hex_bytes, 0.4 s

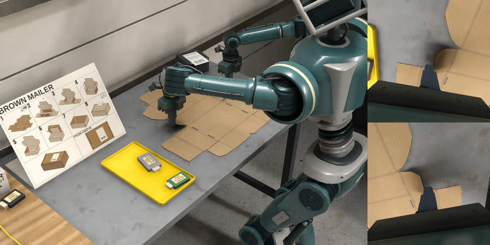R 185 1068 1764, 0 100 2, 66 -1 75, 0. L -57 1068 1485, -1 100 -1, 65 1 76, 0. Base. Camera 1120, -1 59 81, 100 1 0

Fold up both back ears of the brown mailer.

8047EC7DE800800800FF27FC80F7E5800800800FFF800800800
